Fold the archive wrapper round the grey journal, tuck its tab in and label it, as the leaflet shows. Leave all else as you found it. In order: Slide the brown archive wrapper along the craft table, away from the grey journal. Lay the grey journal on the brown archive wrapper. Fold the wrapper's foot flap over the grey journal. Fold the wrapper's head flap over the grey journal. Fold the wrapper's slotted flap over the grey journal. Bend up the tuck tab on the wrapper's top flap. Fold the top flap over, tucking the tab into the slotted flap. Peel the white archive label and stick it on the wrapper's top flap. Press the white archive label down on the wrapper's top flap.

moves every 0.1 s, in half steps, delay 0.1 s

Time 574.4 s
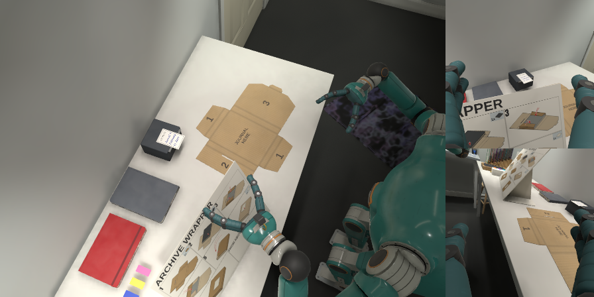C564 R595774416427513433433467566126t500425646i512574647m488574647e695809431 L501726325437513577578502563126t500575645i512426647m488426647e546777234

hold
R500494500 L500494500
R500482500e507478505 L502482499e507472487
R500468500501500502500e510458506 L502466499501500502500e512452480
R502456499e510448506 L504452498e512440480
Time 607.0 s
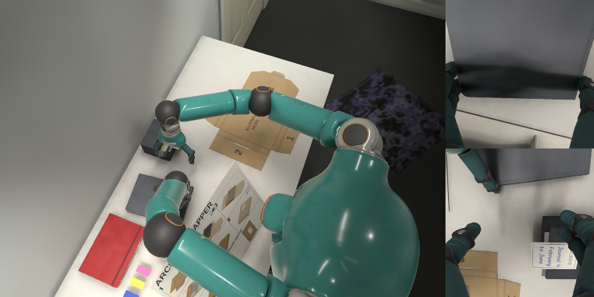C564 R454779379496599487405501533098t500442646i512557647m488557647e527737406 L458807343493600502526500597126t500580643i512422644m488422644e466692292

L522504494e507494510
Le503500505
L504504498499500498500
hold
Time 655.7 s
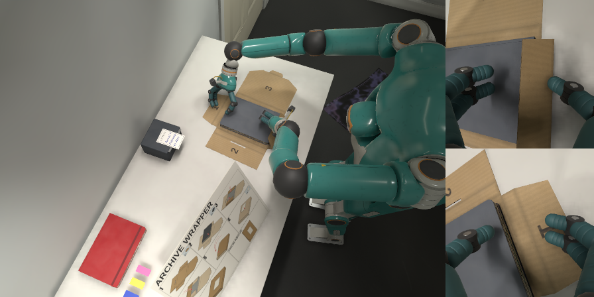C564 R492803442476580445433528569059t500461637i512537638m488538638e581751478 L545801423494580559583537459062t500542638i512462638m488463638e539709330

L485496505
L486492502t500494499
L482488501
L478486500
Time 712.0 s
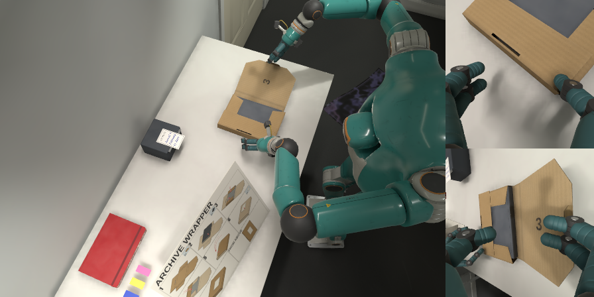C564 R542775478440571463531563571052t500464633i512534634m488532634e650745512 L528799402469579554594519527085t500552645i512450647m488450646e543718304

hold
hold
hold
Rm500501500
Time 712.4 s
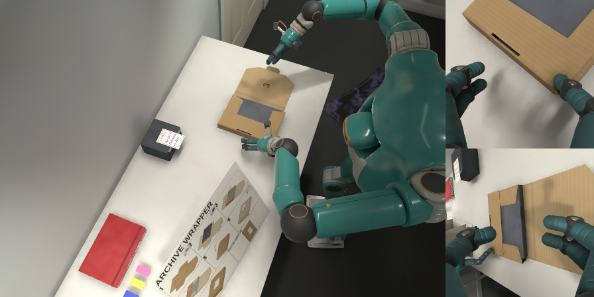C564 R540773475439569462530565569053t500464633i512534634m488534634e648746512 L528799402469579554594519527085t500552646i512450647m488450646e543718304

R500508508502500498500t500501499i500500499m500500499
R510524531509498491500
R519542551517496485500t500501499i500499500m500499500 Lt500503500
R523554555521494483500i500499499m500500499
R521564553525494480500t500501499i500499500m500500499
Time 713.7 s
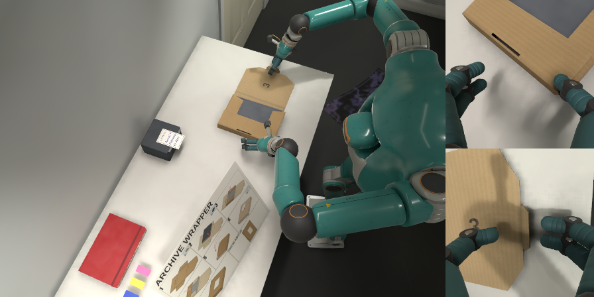C564 R548805492467594490539524589044t500469631i512530631m488530631e640743514 L528799402469579554594519527085t500552645i512450647m488450646e543718304

hold
hold
R496504494502498492500
R491508487505498482500
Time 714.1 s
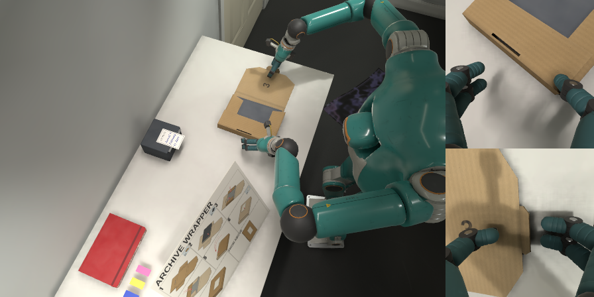C564 R547807492469595494539519590046t500468630i512531630m488531631e638743514 L528799402469579554594519527085t500552645i512450647m488450646e543718305

R489508483507498482500
R491508483511498483500
R495508488515500487500
R495506490517500491500 Lt500503501
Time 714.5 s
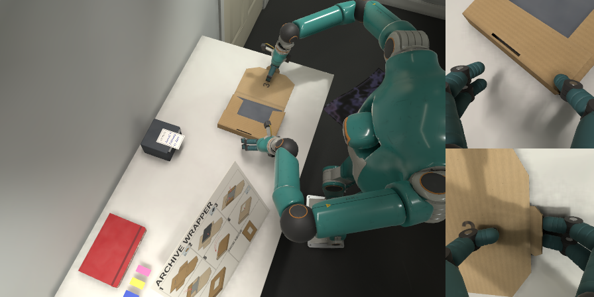C564 R546809489482598499540508591046t500468630i512531630m488531631e628745512 L528799402469579554594519527085t500552645i512450647m488450646e543718305

R495504490514500493500
R493504490510500495500
R493502490508500496500
R493500488508500498500i500499500
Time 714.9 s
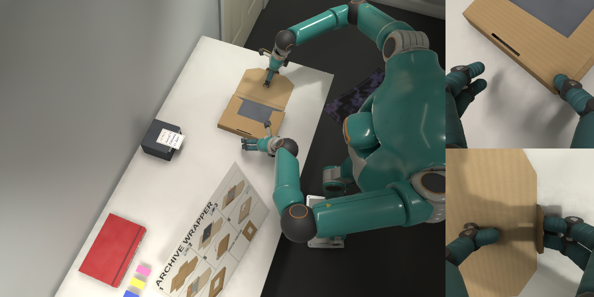C564 R545810487487599509540497592046t500469629i512532630m488531631e622747511 L528799402469579554594519527085t500552646i512450647m488450646e543718304

R493500486510498501500
R493502484508498506500t500498501m500499499
R493502484505500510500m500498499
R491504483503500512500m500496499
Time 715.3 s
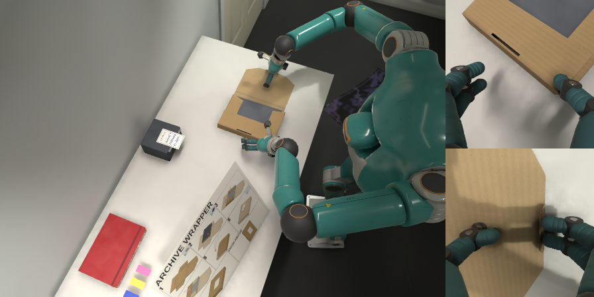C564 R544809484486598516540491591047t500469629i512532631m488534631e619749509 L528799402469579554594519527085t500552646i512450647m488450646e543718304

R491504485500498508500m500493499
R495504490502500504500t500500501
R502498508510500499500t500503499i500498499m500496499
R509490523514500493500t500505498i500496499m500495499 Lt500503500
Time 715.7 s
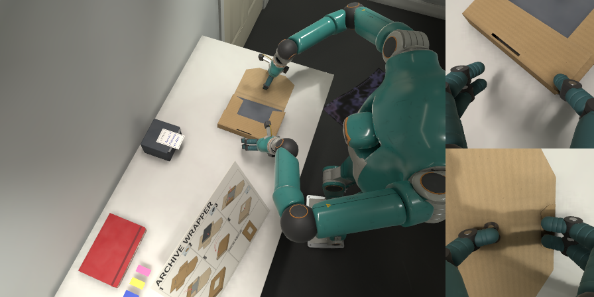C564 R543809482480596518540492591047t500468630i512531631m488532630e620750509 L528799402469579554594519527085t500552646i512450647m488450646e543718304

R512488533506500496500t500505498e509474513
R514490531492500504500t500497501i500503501m500503501e535466522
R521490515481500515500
R530488498475502524500t500495502i500504502m500505502
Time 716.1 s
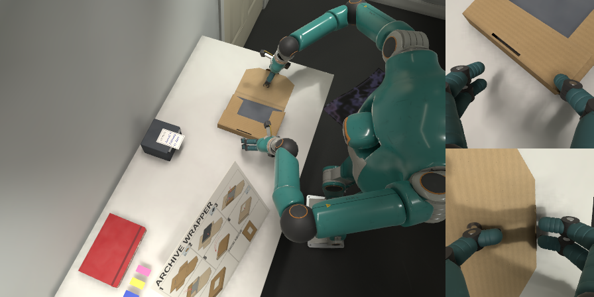C564 R545807487481596521540488591040t500472628i512528630m488528630e622745511 L528799402469579554594519527085t500552645i512450647m488450646e543718304

R533486490474502526500t500497502i500503502m500503502
R535486488474502526500i500503503m500503503
R530486492474502528500t500498502
R522488495476500526500
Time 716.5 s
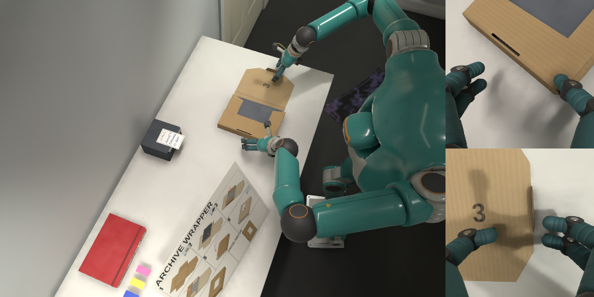C564 R552803485463593502540514590050t500466631i512533633m488533632e641738515 L528799402469579554594519527085t500552645i512450647m488450646e543718304

R512500497485500515500
R502516496
R496524494
R496526494
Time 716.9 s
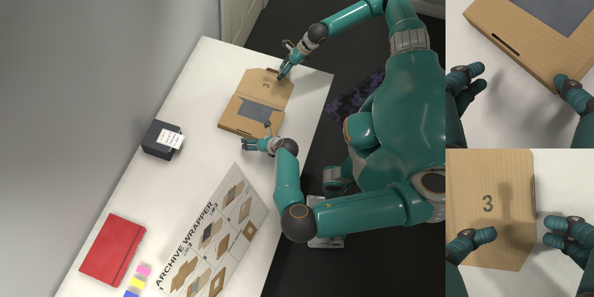C564 R555803484452587492538529588052t500465632i512535634m488535634e652738514 L528799402469579554594519527085t500552645i512450647m488450646e543718304

R498518498
hold
hold
R498504492
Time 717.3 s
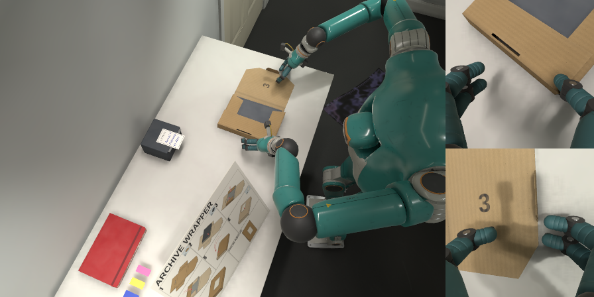C564 R555806483452587492538529588052t500465632i512535634m488533633e652740513 L528799402469579554594519527085t500552645i512450647m488450646e543718305

R495504486498500500500
R495504486m500502502
R495504488
R495504490
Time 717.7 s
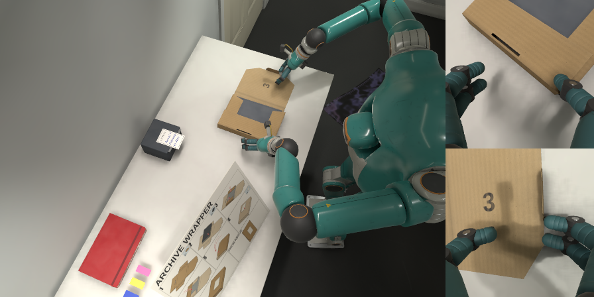C564 R554806481452587492538529588052t500465632i512535634m488534633e651742513 L528799402469579554594519527085t500552645i512450647m488450646e543718304

R496504492
R498498494m500498502
R498490494i500499500
R496476496492500502500m500495501
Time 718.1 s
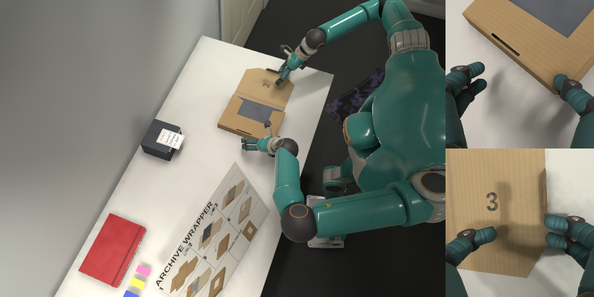C564 R554805480452588492538528588055t500465632i512535634m488538634e650742513 L528799402469579554594519527085t500552645i512450647m488450646e543718304

R496462496488500505500m500494499e511468509
R496452494484500507500m500492499
R495448490479500509500m500491498
R493448486477500509500m500489498
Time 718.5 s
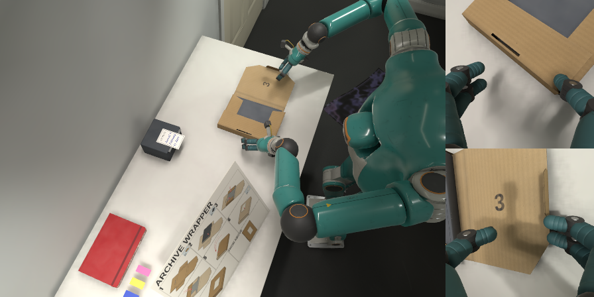C564 R554798480450585486537536586055t500465632i512534634m488540636e652736514 L528799402469579553594519527085t500552645i512450647m488450646e543718305

R491448483477500509500m500488497
R489452479477500511500m500487497
R488458475477500511500m500487497
R488462471479500509500m500488498
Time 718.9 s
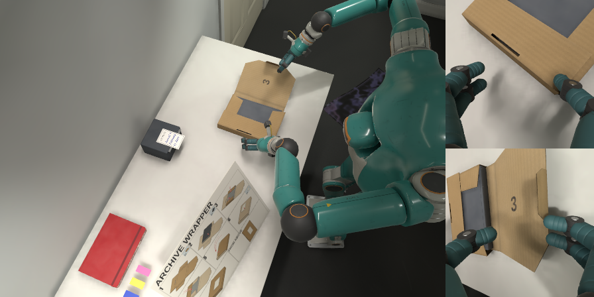C564 R552786477444578473534551579054t500465632i512534634m488538633e657734514 L528799402469579553594519527085t500552645i512450647m488450646e543718305

R486468465478500507500
R483476459482500505500m500495501
R482476463488500505500m500502502
R489486479m500504502
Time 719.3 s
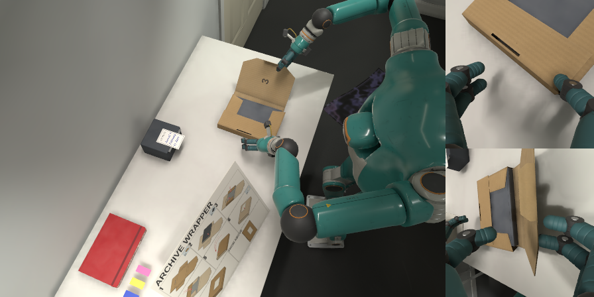C564 R550778470440571463531563571049t500465632i512534634m488527632e657736514 L528799402469579554594519527085t500552645i512450647m488450646e543718304

Rm500505502
Rm500505501
Rm500504501
Rm500503500
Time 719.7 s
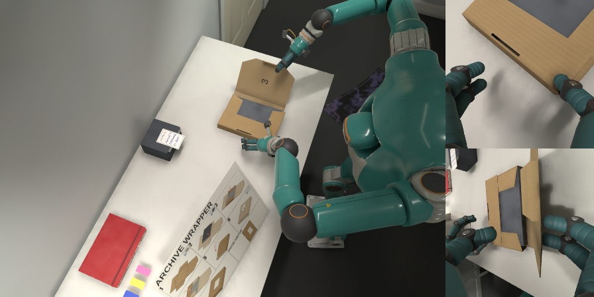C564 R548776467439569461530565570051t500465632i512534634m488532634e655737514 L528799402469579554594519527085t500552645i512450647m488450646e543718305

Rm500502500
R498500500t500499501i500501501m500502501
R485494489500500498500t500497504i500503503m500502503
R464486470500498496500t500498502i500501501m500500501
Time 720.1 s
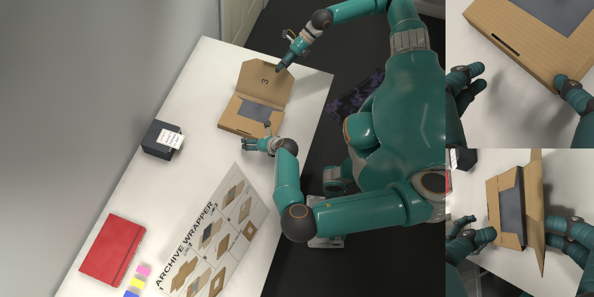C564 R548776467439569461530565569053t500465633i512535634m488535634e655737514 L528799402469579554594519527085t500552645i512450647m488450646e543718305

R449480455502496494500t500497505i500503505m500502505
R443476449506498494500t500498503i500501502m500501502
R440478444508500496500t500497504i500504505m500503506
R440484440508500496500t500498503i500501502
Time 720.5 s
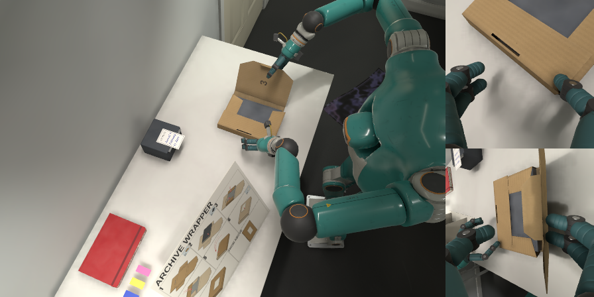C564 R539772459442572461531563571060t500461638i512538639m488539639e639735516 L528799402469579554594519527085t500552645i512450647m488450646e543718305

R440490438506500498500t500498504i500503505m500504507
R440494434504500500500i500501502m500502504
R448502433498500500500t500499503i500503504m500503505
R456514437494500502500t500499501i500501501m500500502e441566454
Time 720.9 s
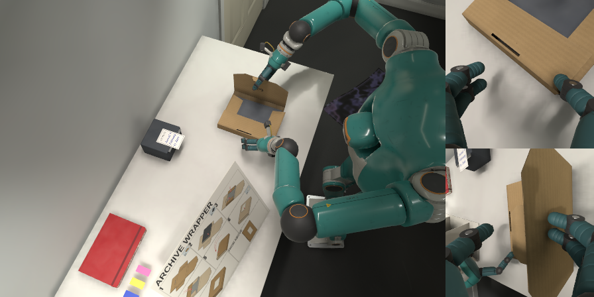C564 R526770445444575465532559574068t500458642i512541643m488544645e616740512 L528799402469579554594519527085t500552645i512450647m488450646e543718305

R469526444490500505500t500497502i500502503m500501503e469588446
R475534451486500507500t500497502e492596442 Lt500503501
R486538465484500507500i500501502e515588447
R497538478486500507500t500498501i500501501m500501501e531576454
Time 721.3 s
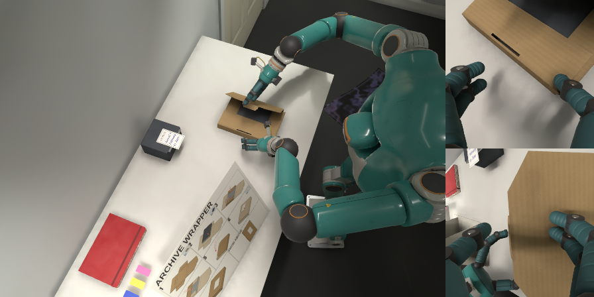C564 R519774432442571460530565570073t500455645i512544646m488546649e608757501 L528799402469579554594519527085t500552645i512450647m488450646e543718304

R512538501490500505500t500499500m500501499e549550475
R530534528494500502500t500498500i500502500m500502499e564520506
R539532546t500499500e572500524
R539532552t500498500i500502500m500503499e568490526
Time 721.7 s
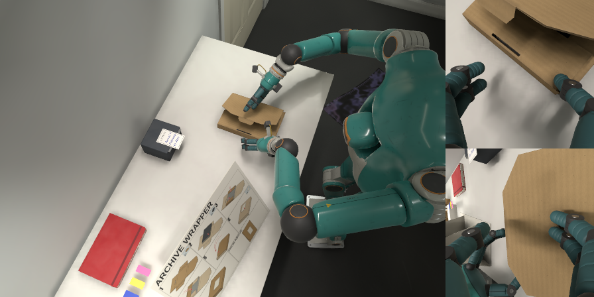C564 R521781432439565454528571565075t500453645i512545647m488546648e617768496 L528799402469579554594519527085t500552646i512450647m488450646e543718305

R537530550504500498500i500502500m500504499e560484524
R535532546508500498500i500502500m500504498
R531532540510500495500t500498500i500503500m500505499
R528534534514500493500t500499500i500501500m500503499 Lt500504500
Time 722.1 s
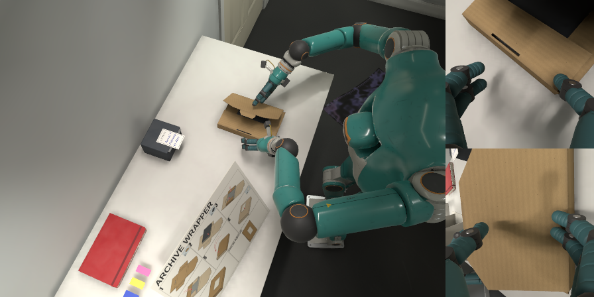C564 R530788442440567456529569567079t500452645i512547647m488548647e631765501 L528799402469579554594519527085t500552646i512450647m488450646e543718304

R522534527516500493500t500497500i500503500
R515534517514500493500t500499500i500501500m500499500
R506530508512500495500t500497500i500502500m500500501
R500522500508500496500m500500501 Lt500503499
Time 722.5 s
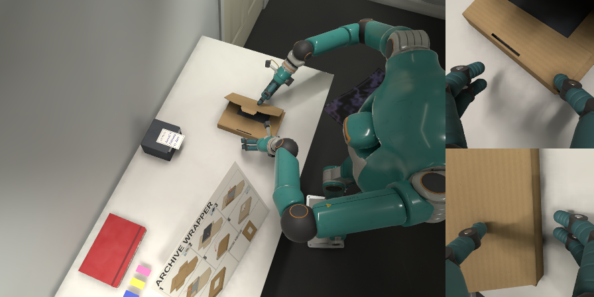C564 R535796448443574464532560573084t500449645i512549647m488551646e635763502 L528799402469579554594519527085t500552646i512450647m488450646e543718304

R496512494m500501500
R495508488502500498500t500499500i500501500
R495504480508500496500t500496500i500503500m500505500
R495500476516500493500t500498500i500501500m500504500 Lt500503501
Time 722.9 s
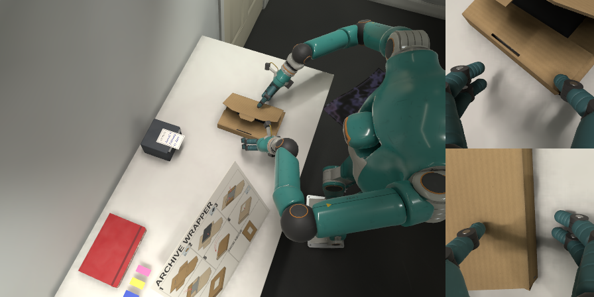C564 R535798448445576467533557576085t500447645i512550647m488549647e633765502 L528799402469579553594519527085t500552645i512450647m488450646e543718305

R494498474519500491500t500494500i500505500m500509500
R497496476521500491500t500497500i500501500m500504500e450522473
R497498476521500491500t500492499i500506500m500506500e452534461 L498516496
R497502478523500489500t500495500i500501500m500499500e449532457 L498512496
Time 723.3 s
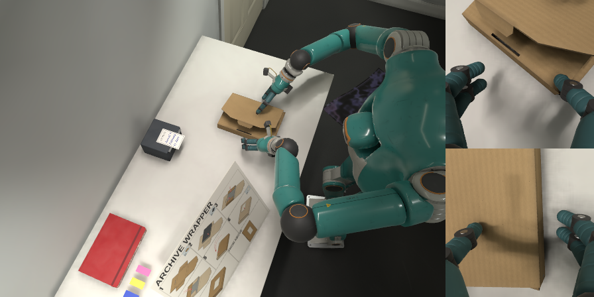C564 R535798443450583478536543583095t500443646i512554647m488556647e624767498 L528799402469579554594519527085t500552645i512450647m488450646e543718305

R497504478525500488500t500492499i500507500m500504500e443522459
R497504480525500488500t500494499i500505500 L498512496
R497506486519500491500t500495499
hold
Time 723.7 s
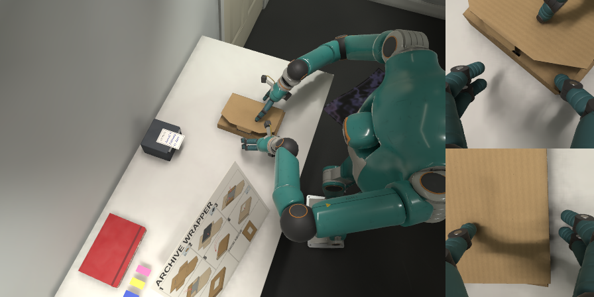C564 R534799438457590494539525589107t500435645i512559647m488559647e612772490 L528798402468579553594519527086t500553645i512450647m488450646e543718305

Rt500499500
Rt500500501
Rt500502501 Lt500501501
R500502500t500503501 L498512494
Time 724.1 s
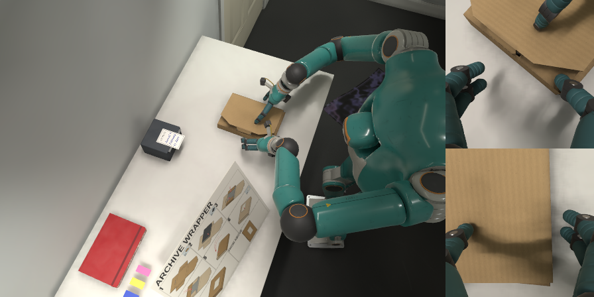C564 R534799438458591497539521590111t500432645i512560647m488560647e609772489 L528798402468579553594520527086t500553645i512450647m488450646e543718305

Rt500504501 L498512492
Rt500504501 L495514488t500501500
Rt500504501 L495514486
L495514488t500499500
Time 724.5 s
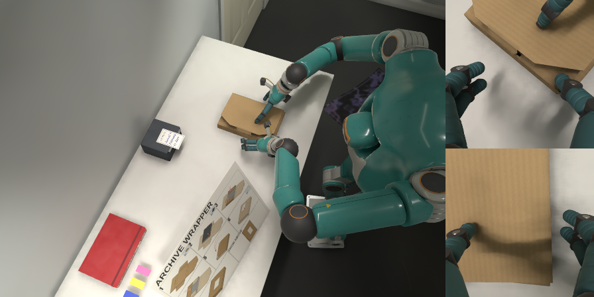C564 R534799438458591497539521590107t500436646i512560647m488560647e609772489 L527798401468578553594520528087t500554646i512450647m488450646e543718304

Rt500503500
L498512494
hold
L498512496
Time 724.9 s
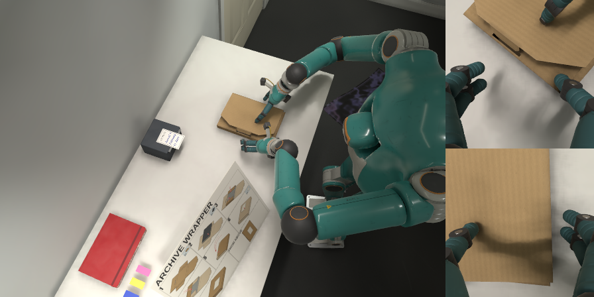C564 R534799438458591497539521590104t500439646i512560647m488560647e609772489 L527798400468579553594520527086t500553646i512450647m488450646e543718303

Lt500499500
hold
hold
hold
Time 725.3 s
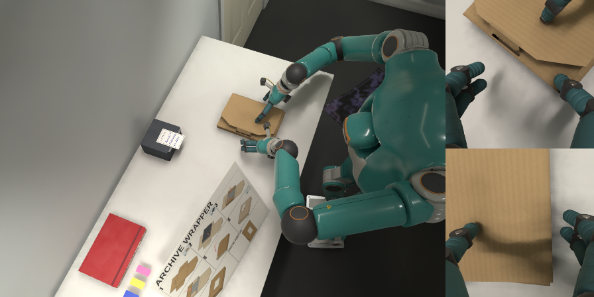C564 R534799438458591497539521590104t500439646i512560647m488560647e609772489 L527799400468579553594520527085t500552645i512450647m488450646e543718303

hold
R500500500498500500500t500499500 L498512500
L500512502
R500500502496500502500 L500512504
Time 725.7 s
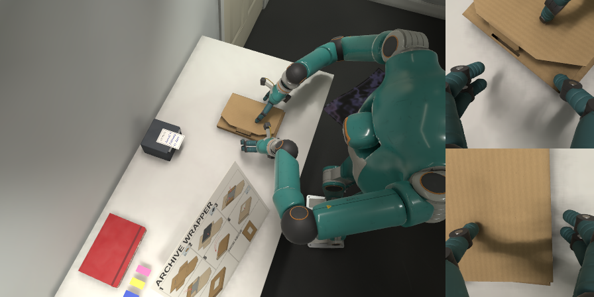C564 R534799438458591497539522589104t500439646i512560647m488560647e610772489 L527799400468579553594520527085t500551645i512450647m488450646e543718303

L500512506
Lt500501500
hold
Lt500502500
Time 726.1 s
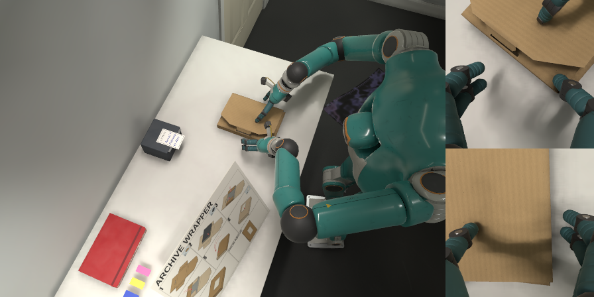C564 R534799438457590495539523589105t500438646i512560647m488560647e611772489 L528799401469579553594519527084t500551645i512450647m488450646e543718304

hold
Lt500502501
L496512498
R498502500502500498500 L496512496t500502501
R498504500504500498500 L496512494
R498504498506500498500 L496512492
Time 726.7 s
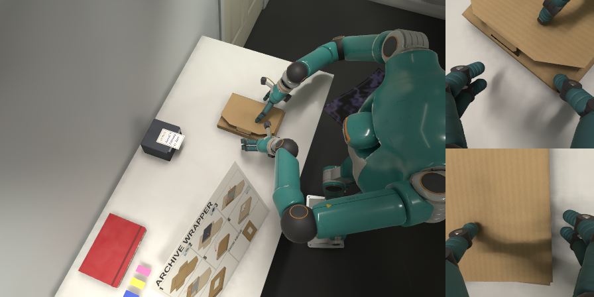C564 R534799438457590496539523589105t500438646i512560647m488560647e610772489 L528798401469579553594519527085t500552645i512450647m488450646e543718304

hold
hold
hold
hold
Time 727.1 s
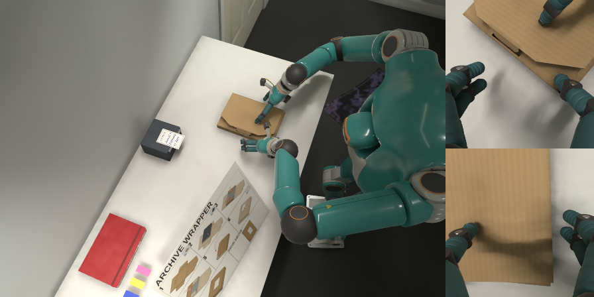C564 R534799438458591498539520590105t500438646i512560647m488560647e609772488 L527798401468579553594520527086t500552646i512450647m488450646e543718303

R498502500502500498500
R498504500506500498500
R498504498508500498500
R500504498506500498500
R500504498504500498500
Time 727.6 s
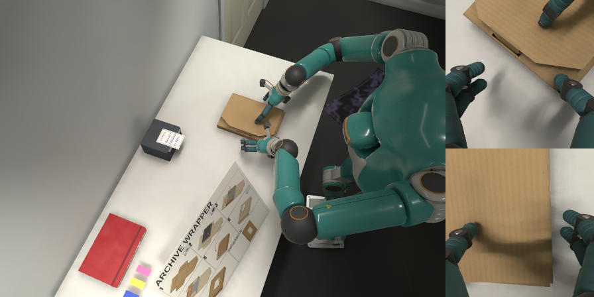C564 R534800438459591501540516590105t500438646i512560647m488560647e607772487 L527798401468579553594520527086t500552646i512450647m488450646e543718303

hold
hold
hold
L498512498
R498502500502500498500 L500512500t500500501
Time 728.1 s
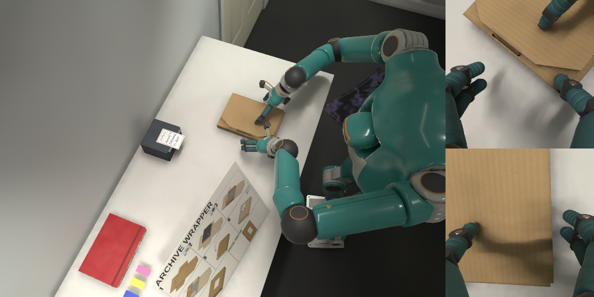C564 R534800437460592503540515591105t500438646i512560647m488560647e606772487 L527798401468579553594520527086t500552646i512450647m488450646e543718303

R498502500504500498500 Lt500499500
R498502500504500498500 L500512502t500501500
R498504500504500498500 Lt500501500
R498504498506500498500 L498512502
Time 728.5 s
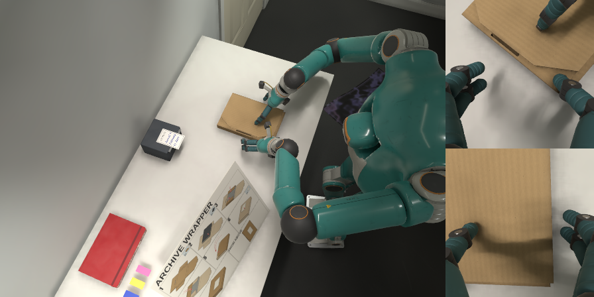C564 R534800437461592505540512591105t500438646i512560647m488560647e605772486 L528798401468579553594520527084t500551645i512450647m488450646e543718304

R498504498508500498500
R500506500508500496500 Lt500502500
Rt500500499
Lt500503500
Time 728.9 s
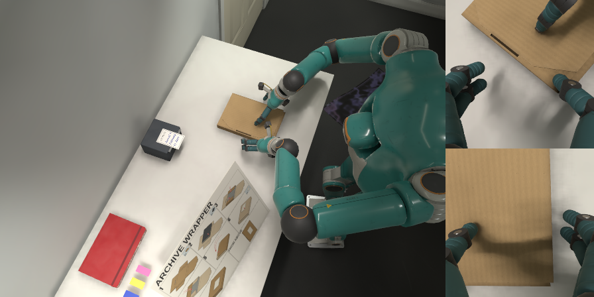C564 R534800437463592509540508591106t500437645i512560647m488560647e603772485 L528799401469579553594520527084t500551645i512450647m488450646e543718304

Rt500501500
hold
R500502500t500502501 L498504502
R500482500 L498472502t500504501
R500458502502498500500 L498434502e498444500
R501448514502492504500 L498410500t500501500e502422498
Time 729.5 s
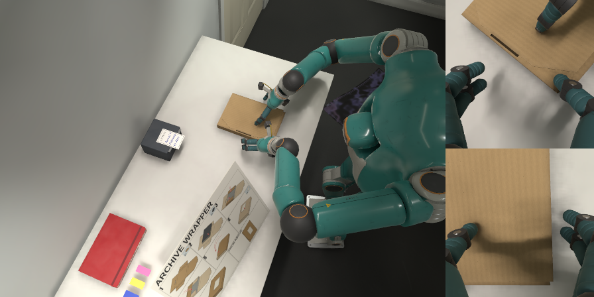C564 R534799437463593509540507591105t500438645i512560647m488560647e602772485 L528797401468579552594520527086t500553646i512450647m488450646e543717304

R502460530504486504500t500499500 L502416498t500498500
R505474554504482506500 L502450500
R507478576505480510500e556460571 L500484502
R507476586505478510500
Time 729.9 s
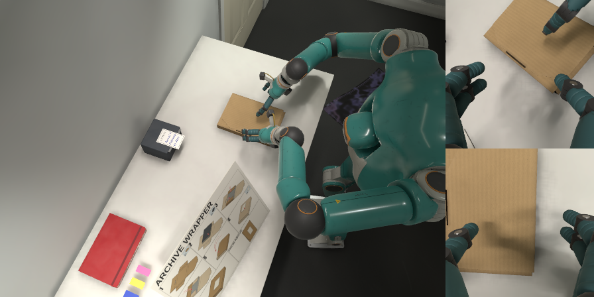C564 R534790444459591508531506595105t500438645i512560647m488560647e604766491 L528780401467579552594522527086t500553646i512450647m488450646e544703303

R507472588505478510500
R507468590505478510500
R507470588505478510500
R505472586503476510500
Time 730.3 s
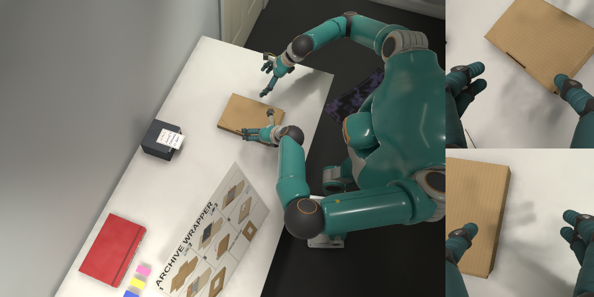C564 R536783463451587504515504599105t500438645i512560647m488560647e620755506 L528780401467579552594522527086t500552646i512450647m488450646e543703303

R505476582503478510500
R507476576505478510500
R506478564505478510500e555464515
R502488538504486506500
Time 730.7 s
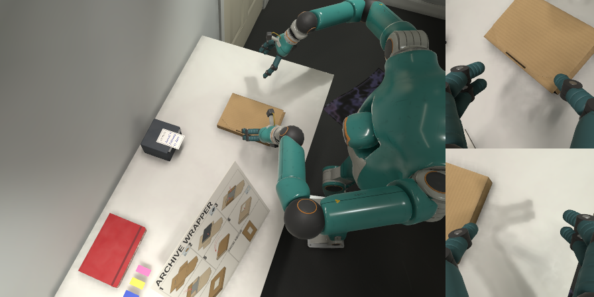C564 R537777481445583497497502600105t500438645i512560647m488560647e636745513 L528780401467579552594521527086t500552646i512450647m488450646e543703303

R501498514502496502500
hold
hold
hold
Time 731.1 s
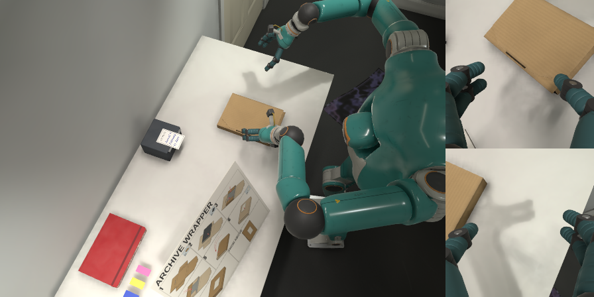C564 R537775486443582495491500600105t500438645i512560647m488560647e640742514 L527780401467579552594521527086t500552646i512450647m488450646e543703303

hold
hold
R500502498
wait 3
B504500498
